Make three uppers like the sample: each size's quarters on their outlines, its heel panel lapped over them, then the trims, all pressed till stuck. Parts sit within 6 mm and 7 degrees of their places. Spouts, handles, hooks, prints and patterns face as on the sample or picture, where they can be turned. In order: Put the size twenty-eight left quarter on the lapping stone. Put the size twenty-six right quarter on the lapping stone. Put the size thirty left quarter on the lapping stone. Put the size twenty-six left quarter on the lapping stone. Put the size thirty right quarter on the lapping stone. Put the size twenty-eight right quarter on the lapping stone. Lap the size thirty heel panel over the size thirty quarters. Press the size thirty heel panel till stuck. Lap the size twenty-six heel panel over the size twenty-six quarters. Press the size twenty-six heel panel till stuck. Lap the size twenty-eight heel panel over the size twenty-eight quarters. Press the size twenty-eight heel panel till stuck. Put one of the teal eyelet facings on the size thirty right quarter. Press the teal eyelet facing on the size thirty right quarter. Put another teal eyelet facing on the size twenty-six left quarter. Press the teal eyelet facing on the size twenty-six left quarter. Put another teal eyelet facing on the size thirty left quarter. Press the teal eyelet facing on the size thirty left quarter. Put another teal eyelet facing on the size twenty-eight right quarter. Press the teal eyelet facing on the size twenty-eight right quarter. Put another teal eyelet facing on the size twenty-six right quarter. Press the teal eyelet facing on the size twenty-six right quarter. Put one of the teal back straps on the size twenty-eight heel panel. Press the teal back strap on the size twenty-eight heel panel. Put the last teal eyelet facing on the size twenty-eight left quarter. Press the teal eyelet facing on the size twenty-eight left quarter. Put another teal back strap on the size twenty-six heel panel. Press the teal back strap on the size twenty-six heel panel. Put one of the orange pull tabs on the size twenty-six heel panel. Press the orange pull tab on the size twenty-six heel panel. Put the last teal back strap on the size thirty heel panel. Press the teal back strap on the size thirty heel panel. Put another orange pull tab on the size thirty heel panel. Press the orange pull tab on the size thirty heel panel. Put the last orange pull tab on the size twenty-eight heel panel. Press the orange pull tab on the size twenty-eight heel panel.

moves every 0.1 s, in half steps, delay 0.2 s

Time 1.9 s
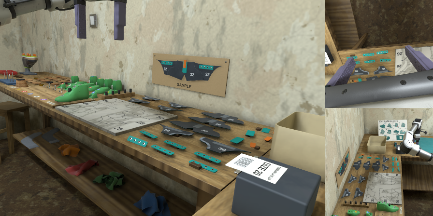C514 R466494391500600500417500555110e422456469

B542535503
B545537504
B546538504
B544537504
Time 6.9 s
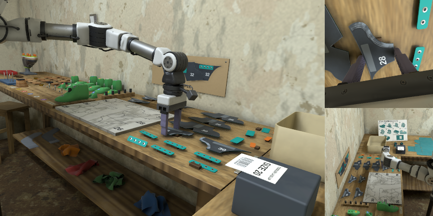C514 R513565440500600500442500418065e440487493

R452444542
R433462560501502502500
R421482567
R416494571501504502500
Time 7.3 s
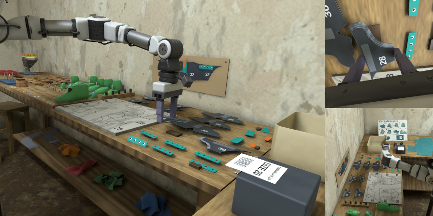C514 R506553447501600500441501419065e434479505

R416498573
R418500572498502501500
R418500572499502502500
R416500571499504502500
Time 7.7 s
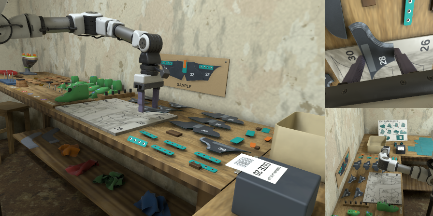C514 R488552462501600501439501420065e419474523

R418502570
R418500572500502500500
R418500572501502502500
R418500570501504502500
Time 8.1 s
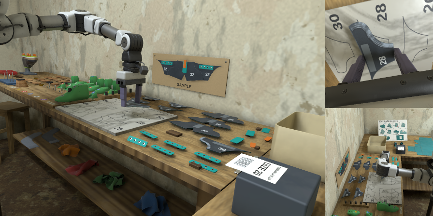C514 R470552477501600500438500422065e401471537

R418500570
R418500572500502500500
R420504570500504500500
R423514567
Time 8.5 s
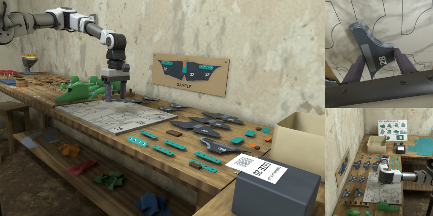C514 R452552493501600500436501423065e379468546

R432524560501502502500
R455534539
R482538517
R495526504
